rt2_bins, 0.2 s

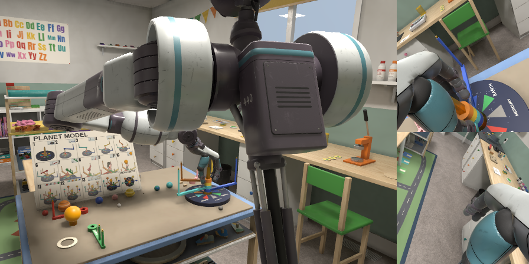R 884 -410 352, 1 0 -100, 100 0 1, 119, tips 21 -14 152, 30 130 154, 6 130 155. L 561 -83 94, 2 -2 -100, -41 91 -3, 39, tips 22 -28 153, 34 -87 154, 9 -87 154. Camera -546 316 536, 94 -29 -20, -29 -96 3

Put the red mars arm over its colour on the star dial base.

0 128 128 128 128 128 128 0 128 128 128 128 128 128 128 128 128 128 128 142 128 128 128 172 128 128 128 128 128 128 128 128 128
